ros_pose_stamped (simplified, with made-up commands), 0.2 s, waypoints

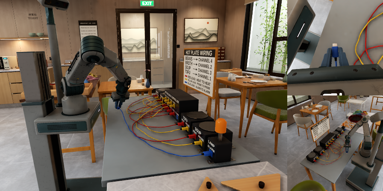R 307 114 69, -25 42 -87, 87 49 -1, 17. Base. Camera 434 -1094 441, 4 97 -24, 100 -5 -3
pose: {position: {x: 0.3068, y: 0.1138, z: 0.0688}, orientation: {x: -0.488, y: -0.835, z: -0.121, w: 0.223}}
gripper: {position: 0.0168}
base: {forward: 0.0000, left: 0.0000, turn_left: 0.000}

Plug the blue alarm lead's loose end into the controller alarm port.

pose: {position: {x: 0.3283, y: 0.1067, z: 0.0967}, orientation: {x: -0.559, y: -0.789, z: -0.140, w: 0.212}}
gripper: {position: 0.0000}
